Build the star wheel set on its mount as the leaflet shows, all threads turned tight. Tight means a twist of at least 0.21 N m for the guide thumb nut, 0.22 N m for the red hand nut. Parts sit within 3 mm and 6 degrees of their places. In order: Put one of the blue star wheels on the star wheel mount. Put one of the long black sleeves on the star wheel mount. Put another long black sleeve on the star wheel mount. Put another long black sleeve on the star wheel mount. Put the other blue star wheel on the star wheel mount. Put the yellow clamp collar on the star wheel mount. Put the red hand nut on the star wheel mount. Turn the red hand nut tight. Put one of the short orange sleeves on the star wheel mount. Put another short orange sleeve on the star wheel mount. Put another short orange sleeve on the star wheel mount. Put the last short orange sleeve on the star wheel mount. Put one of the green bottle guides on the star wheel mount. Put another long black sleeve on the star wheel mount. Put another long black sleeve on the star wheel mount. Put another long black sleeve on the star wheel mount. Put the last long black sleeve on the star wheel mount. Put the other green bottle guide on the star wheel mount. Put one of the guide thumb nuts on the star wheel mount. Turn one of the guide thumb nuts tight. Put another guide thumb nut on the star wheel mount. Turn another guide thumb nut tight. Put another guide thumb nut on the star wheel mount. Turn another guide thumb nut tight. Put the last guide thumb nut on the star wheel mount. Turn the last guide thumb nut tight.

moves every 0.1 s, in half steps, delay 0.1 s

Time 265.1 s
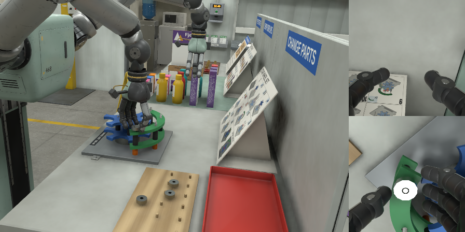C520 R475594489499600501421499561036t500473645i523525647m500526647r477526647e438491430 L527571587500600498516502599041t500530645i523398629m500472646r477400631e458488617

R494500501502386499500
R491498501500386500500
R493498500500388500500e492480517
R492498498500386500500
R492498498501388497500
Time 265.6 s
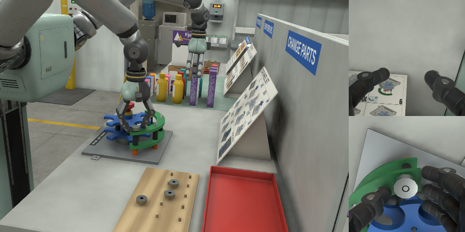C520 R474595489499600501408500462036t500473645i523525647m500526647r477526647e435485434 L527571587500600499516501599041t500530645i523398629m500472646r477400631e458488617

R492500495501386497500
R494498494500388500500t500502500i500498500m500498500r500498500e499500498
R493498493500388500500t500505500i500494500m500495500r500495500
R495500492500392500500t500509500i500491500m500491500r500492500e503508489
R496500493499428498500t500511500i500494500m500489500r500490500e505510490
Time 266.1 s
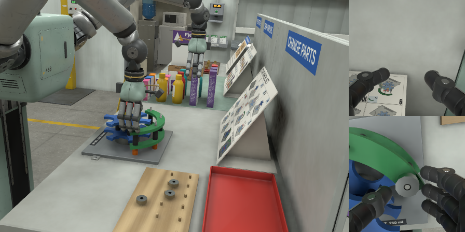C520 R473594488499600501489501401032t500474645i523523647m500524647r477524647e433483434 L527571587500600498516502599041t500530645i523398629m500472646r477400631e458488617

Rt500506500i500494500m500494500r500494500
Ri500495500m500499500r500495500
R498500501500506500500t500507497i500496499m500495498r500498499
R499500503500536500500t500515493i500493497m500490496r500494497
R499498506500574500500t500514494i500494497r500496497
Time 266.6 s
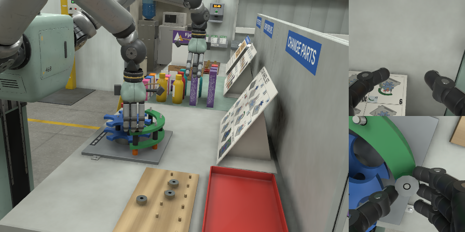C520 R473595488500600500519500402019t500481645i523515647m500518647r477514647e434484433 L527571587500600498516501599041t500530645i523398629m500472646r477400631e458488617

R500498504500596500500t500514495i500493498m500489497r500496499
R500498504500600500500t500515494i500493497m500488496r500497499e510516494
R502498503500604500500t500518493i500491497m500486496r500496499
R502498503500604500500t500519492m500486495r500496499
R503498501500604500500t500519491i500490496r500497499e510516494
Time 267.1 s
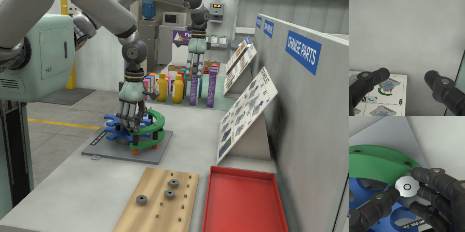C520 R473595489500600500439500420016t500483645i523514646m500518647r477508644e437488432 L527571587500600498516502599041t500530645i523398629m500472646r477400631e458488617

R503498501502606499500t500518492i500491497
R502498499500604500500t500516493i500492497r500501500
R502498499501602502500t500515493m500487495e510516494
R501498497501592502500t500515494
R500498496500574500500
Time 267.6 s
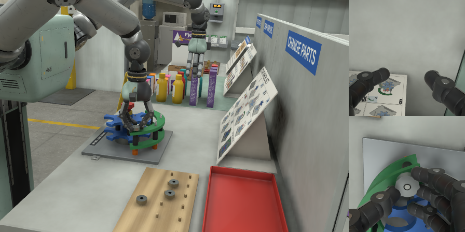C520 R475595490500600501400500505016t500484645i523514646m500517647r477507643e439493430 L527571587500600498516502599041t500530645i523398629m500472646r477400631e458488617

R498498497500564500500i500493498m500488496
R498498497500560500500
R498498497500560500500e504508500
R498498497500562500500e500496504
R498498497500560500500t500514494i500495498r500501501
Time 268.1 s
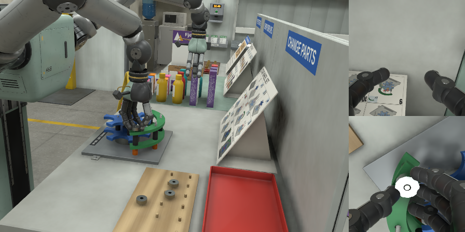C520 R476595489500600501422499563017t500483645i523513646m500518647r477507643e440496428 L527571587500600498516501599041t500530645i523398629m500472646r477400631e458488617

R498498497500560500500
R496498493501562502500
R493498493501560502500t500513495m500491497e502510496
R491498494500542500500t500512495m500493497e500502500
Rr500501500
